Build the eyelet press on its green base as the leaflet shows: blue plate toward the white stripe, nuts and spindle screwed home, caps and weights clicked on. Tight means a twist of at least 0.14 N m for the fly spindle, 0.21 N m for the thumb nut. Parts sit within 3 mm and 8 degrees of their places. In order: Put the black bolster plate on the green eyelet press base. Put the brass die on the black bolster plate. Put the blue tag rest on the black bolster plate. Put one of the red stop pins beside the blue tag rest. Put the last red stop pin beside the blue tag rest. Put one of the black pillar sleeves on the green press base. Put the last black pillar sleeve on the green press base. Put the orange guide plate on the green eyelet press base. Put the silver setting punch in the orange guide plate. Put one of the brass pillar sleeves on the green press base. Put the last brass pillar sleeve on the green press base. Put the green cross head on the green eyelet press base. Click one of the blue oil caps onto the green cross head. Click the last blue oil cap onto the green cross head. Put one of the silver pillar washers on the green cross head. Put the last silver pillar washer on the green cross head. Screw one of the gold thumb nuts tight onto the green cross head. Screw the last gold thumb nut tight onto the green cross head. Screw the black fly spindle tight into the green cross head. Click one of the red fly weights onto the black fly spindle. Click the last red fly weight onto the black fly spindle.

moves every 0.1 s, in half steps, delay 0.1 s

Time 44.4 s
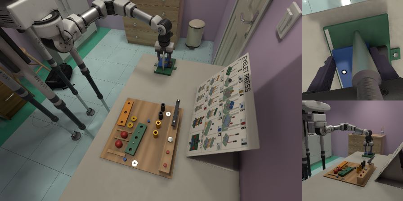C553 R516649442503600509595499470060e436574482

R500502500500500500510
R500502500500500500509
hold
hold
hold
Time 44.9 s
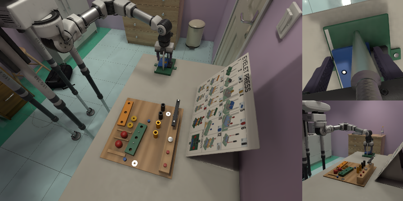C553 R516649442503600509595500470070e437575482

hold
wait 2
R500484500
R500464500
R498436493500502500500
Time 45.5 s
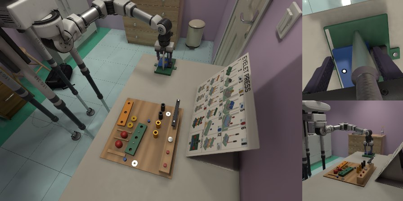C553 R516647442503600509595500470069e436574482

R495418479501506499500
R488414451504516498500
R481424420507526498500
R475450395507534498500
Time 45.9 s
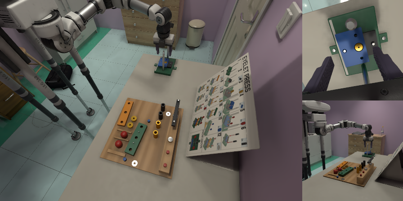C553 R514631436505599510593499463069e436566481

R473476382508538497460
R476494376507538496460e544490459
R477502375508540494460e551496451
R478506373508540494500
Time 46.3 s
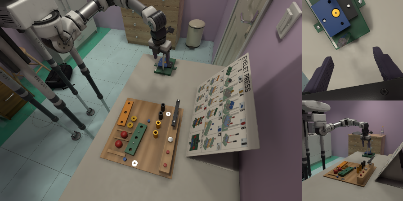C553 R509626412511598514580499440069e443560474

R480506375507540493500
R483506375504538493466
R484506373504540493500
R487506373504540493500
